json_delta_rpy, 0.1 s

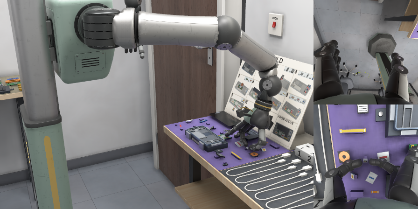R 541 -303 7, -36 0 -93, -4 100 1, 14, tips 0 -17 129, 23 101 131, 0 15 131, -23 101 131. L 379 349 255, 0 0 -100, 0 -100 0, 126, tips 0 76 145, 23 -74 147, 0 -74 147, -23 -74 147. Base. Camera -225 -1324 632, 36 87 -34, 92 -40 -4

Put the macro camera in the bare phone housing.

{"right": {"grip": 0.09, "thumb": {"thumb_x": 0.0, "thumb_y": 1.7, "thumb_z": 0.1}, "middle": {"middle_x": 0.0, "middle_y": -1.6, "middle_z": -0.3}}}
